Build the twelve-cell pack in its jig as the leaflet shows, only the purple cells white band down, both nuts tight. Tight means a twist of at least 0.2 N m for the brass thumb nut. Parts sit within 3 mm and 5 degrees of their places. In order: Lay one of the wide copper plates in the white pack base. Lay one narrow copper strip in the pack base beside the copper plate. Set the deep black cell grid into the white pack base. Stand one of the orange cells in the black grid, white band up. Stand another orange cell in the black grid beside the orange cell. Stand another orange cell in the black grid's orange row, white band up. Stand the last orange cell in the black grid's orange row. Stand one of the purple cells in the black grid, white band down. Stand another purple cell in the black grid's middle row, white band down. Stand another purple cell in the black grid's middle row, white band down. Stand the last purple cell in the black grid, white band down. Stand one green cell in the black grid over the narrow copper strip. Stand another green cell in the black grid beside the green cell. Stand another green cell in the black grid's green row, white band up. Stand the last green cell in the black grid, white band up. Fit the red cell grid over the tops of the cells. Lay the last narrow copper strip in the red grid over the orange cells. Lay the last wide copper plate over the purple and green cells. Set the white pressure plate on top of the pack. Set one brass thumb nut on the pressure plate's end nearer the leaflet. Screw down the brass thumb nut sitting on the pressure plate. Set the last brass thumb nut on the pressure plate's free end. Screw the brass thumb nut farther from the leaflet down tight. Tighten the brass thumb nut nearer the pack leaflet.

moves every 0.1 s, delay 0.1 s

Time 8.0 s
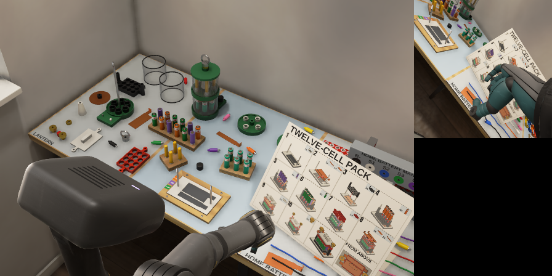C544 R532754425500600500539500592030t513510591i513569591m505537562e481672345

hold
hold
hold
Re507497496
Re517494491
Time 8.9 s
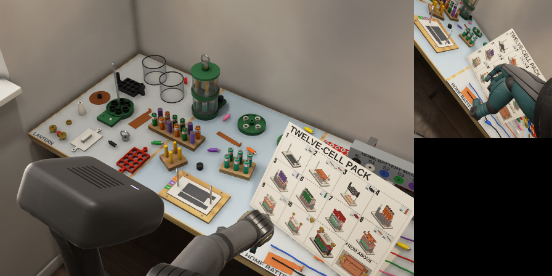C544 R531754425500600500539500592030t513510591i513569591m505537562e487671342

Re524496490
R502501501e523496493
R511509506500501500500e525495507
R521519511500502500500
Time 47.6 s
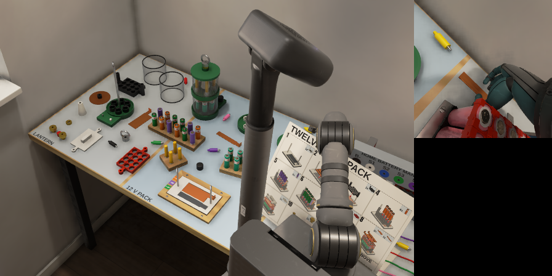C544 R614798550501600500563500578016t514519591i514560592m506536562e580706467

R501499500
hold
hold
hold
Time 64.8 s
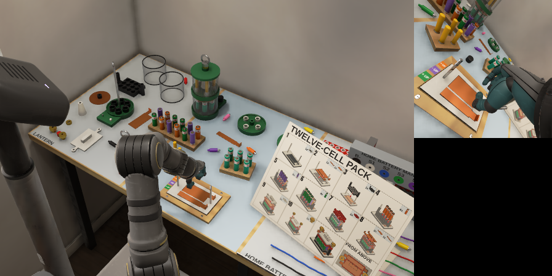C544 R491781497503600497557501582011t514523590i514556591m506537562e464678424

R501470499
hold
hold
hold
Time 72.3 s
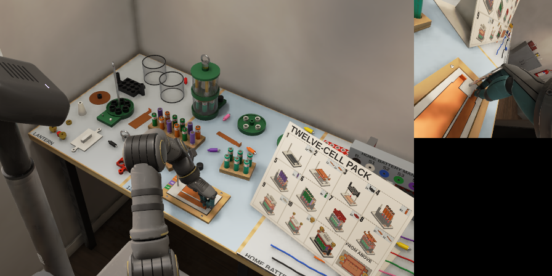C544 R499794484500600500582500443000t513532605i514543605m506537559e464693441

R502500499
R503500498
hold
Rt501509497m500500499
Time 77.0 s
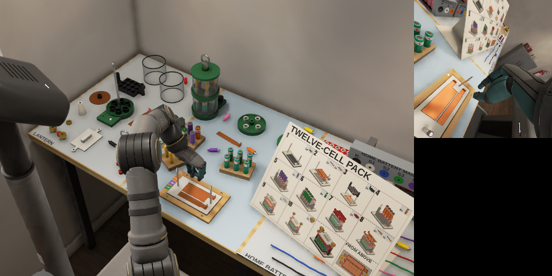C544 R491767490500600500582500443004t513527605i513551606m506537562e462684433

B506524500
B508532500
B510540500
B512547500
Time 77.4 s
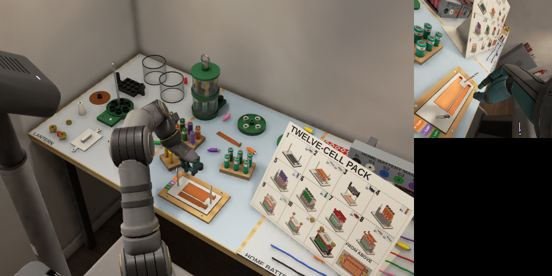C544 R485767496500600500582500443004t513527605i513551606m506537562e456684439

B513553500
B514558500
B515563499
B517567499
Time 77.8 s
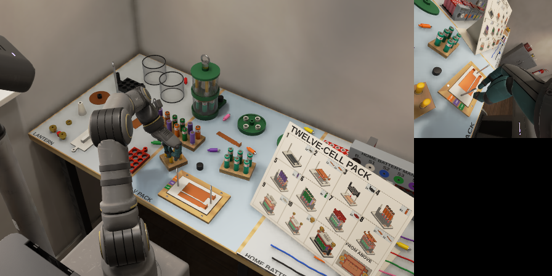C544 R470767513500600500582500443004t513527605i513551606m506537562e442684456

B518570500
B518572500
B518573500
B518573500
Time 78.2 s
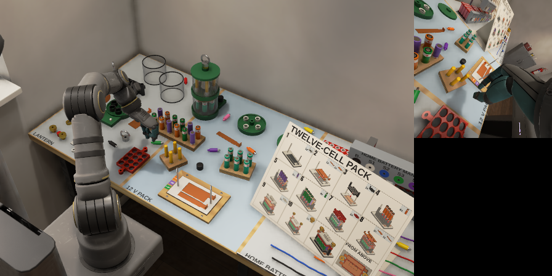C544 R449767537500600500582500443004t513527605i513551606m506537562e417684483

B518571500
B517569499
B516566499
B515563500
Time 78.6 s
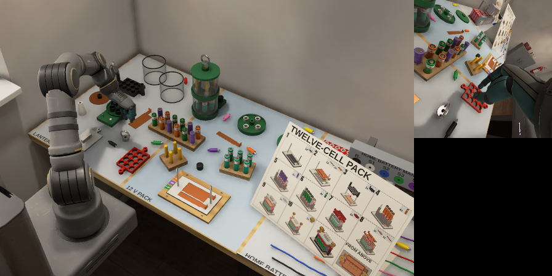C544 R431767557500600500582500443004t513527605i513551606m506537562e403684500

B515558500
B513552500
B511545500
B509538500
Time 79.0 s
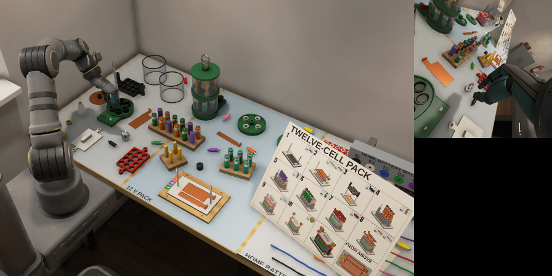C544 R415767576500600500582500443004t513527605i513551606m506537562e386684519

B508531500
B506523500
B504514500
B502506500
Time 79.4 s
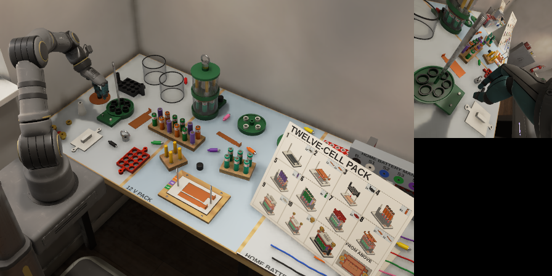C544 R405767587500600500582500443004t513527605i513551606m506537562e376684530

hold
hold
hold
hold
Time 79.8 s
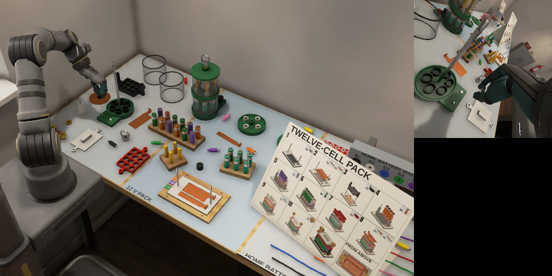C544 R405767587500600500582500443004t513527605i513551606m506537562e376684531

Rt500499500i500502500m499500501
Rt499491501i500511501m499501510
Rt499478502i501525501m498508527
Rt500468500i501531499m498532540
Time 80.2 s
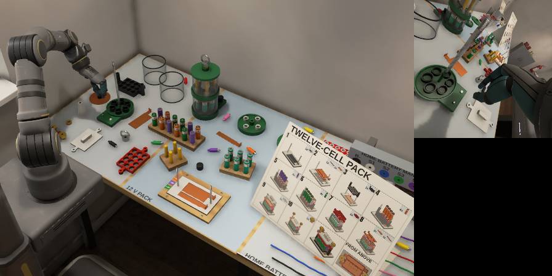C544 R405767588500600500582500443011t512523605i513557606m505537568e376684531

Rt501470497i504526497m498550532
Ri504516497m500539517
Rm501527503
hold
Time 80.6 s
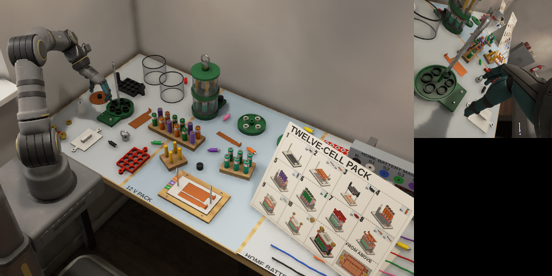C544 R405767588500600500582500443076t513493604i516586605m503578606e376684531

hold
hold
hold
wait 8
R501482499t500505501i500495501m500497499
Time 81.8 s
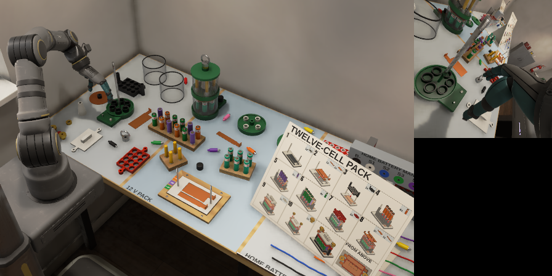C544 R405767588500600500582500443080t513490603i518589604m504589606e376684531

R502465501m500495499
R509455507500497500500t500505501m500495500
R517459514499493501500
R522473520498486501500
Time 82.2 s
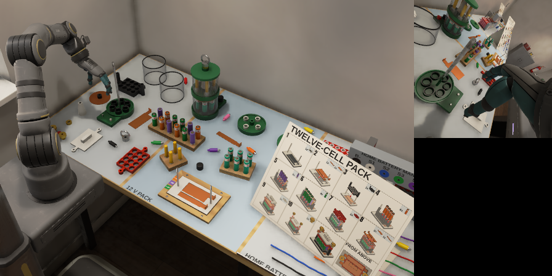C544 R406758589500600500583500444077t513494604i518584605m504584605e376682528

R524487524498481501500
R523497525497476501500
R521501526497475501500
R520502526497474501500
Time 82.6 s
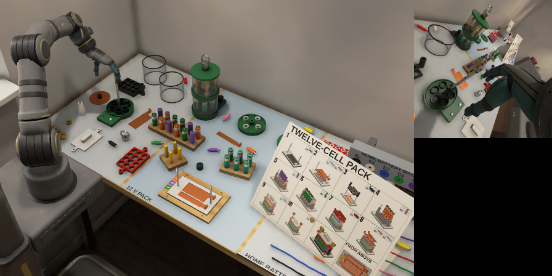C544 R412753596499600497593500462076t513495604i518584605m504584605e379683530

R518502527497474501500
R517502528497474501500
R515503529497474500500
R514502529498474500500
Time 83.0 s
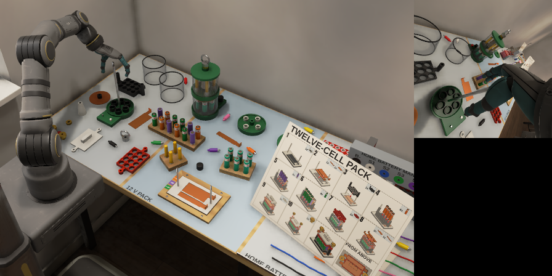C544 R418754606500600493600500493076t513495604i518584605m504584605e382686533

R512503529497474500500
R510502530497474500500
R508502531497474500500
R507502531498474499500
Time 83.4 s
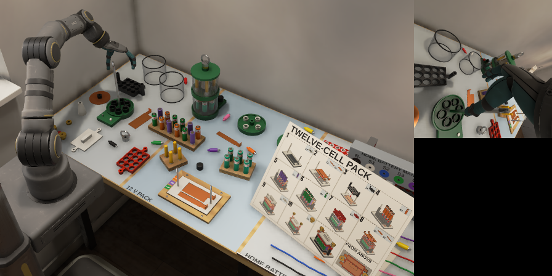C544 R422755615502599489598500521076t513495604i518584605m504584605e384689536

R505503531498474499500
R504504531498474499500
R502505531498474499500
R501508530498474498500
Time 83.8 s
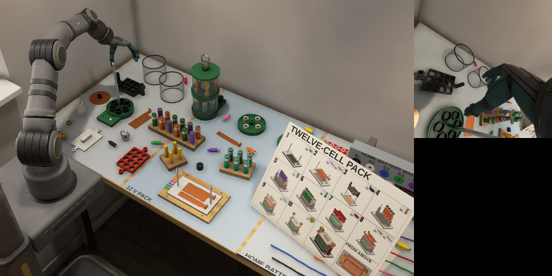C544 R423756624506599488590500545076t513495604i518584605m504584605e386692539

R499511529498474498500
R498515527498474498500
R498520525498474498500
R498532520498477498500
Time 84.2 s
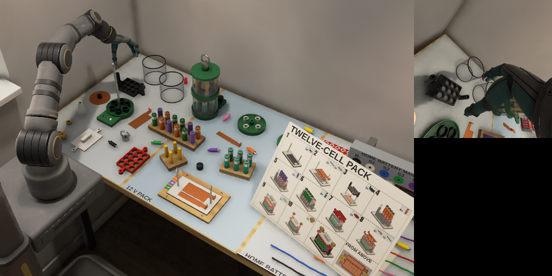C544 R422760633512598487573500568076t513495604i518584605m504584605e389697542

R498545515499480498500
R499557509
R500562504500493500500
R500558500
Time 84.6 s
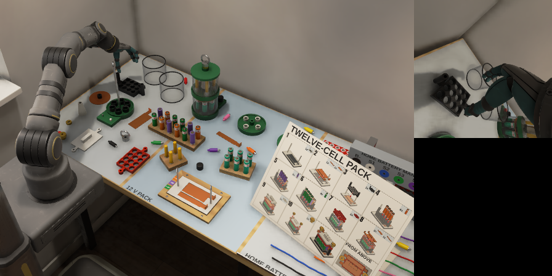C544 R422773638516598488558500581076t513495604i518584605m504584605e391703545

R501548499
R501531499
hold
hold
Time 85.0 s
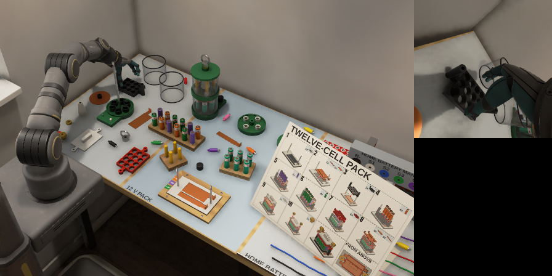C544 R422788638516598488557500582076t513495604i518584605m504584605e390711548

hold
hold
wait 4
R501508498
R501516497
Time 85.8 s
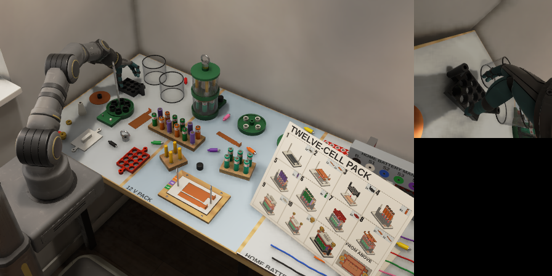C544 R422789638516598489557500582076t513495604i518584605m504584605e390711549

R501522497500499499500
R501521497
R501514498
R501507499
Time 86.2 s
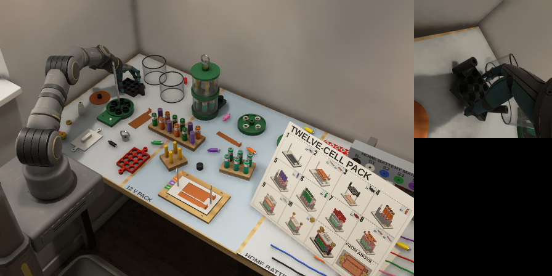C544 R422796637517598489557500582076t513495604i518584605m504584605e390714550

hold
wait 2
Rt500505500i500496500m500497500
Rt500507500i500494500m500495500
Ri500494500
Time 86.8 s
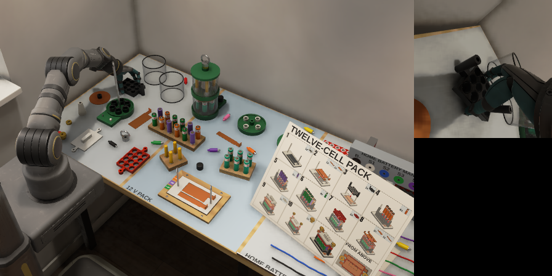C544 R422796637517598489556500583070t513499604i518581605m504581605e390715550

Rt499502500i500499500m500495500
Rt500508501i500495501m500498500
Rt500516500i500490501m500496500
Rt501524500i500486501m500494500
hold
Ri499485501m500492500
Rt501522499
hold
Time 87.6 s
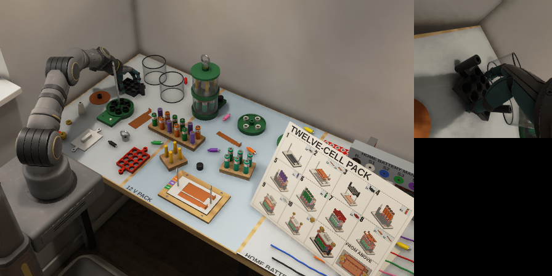C544 R422796637517598489556500583066t513501605i518580605m504580605e390715550

hold
R501483499
R501465499
R502445497
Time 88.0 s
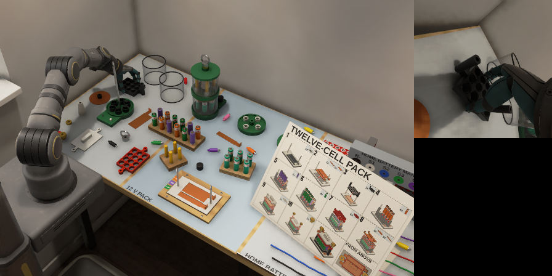C544 R422793637517598489556500583066t513501605i517580605m504580605e390712549

R503435494
R506432485
R511435475
R518446461
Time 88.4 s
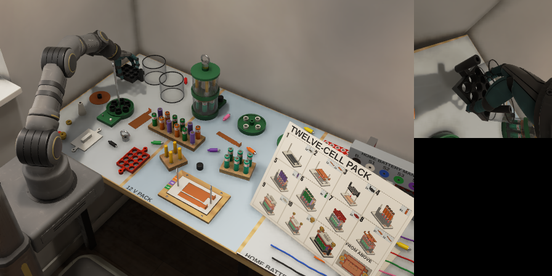C544 R423775635517598489556499583066t513501605i517580605m504580605e390703545

R524460450
R528476441
R531488436500501501500
R532495433
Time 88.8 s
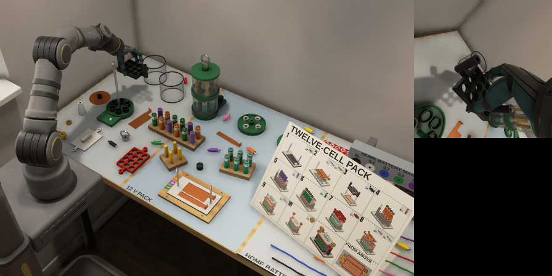C544 R430763620517598489556499583066t513501605i517580605m504580605e392687533

R532499432
R532500432
R532500432
R532500433
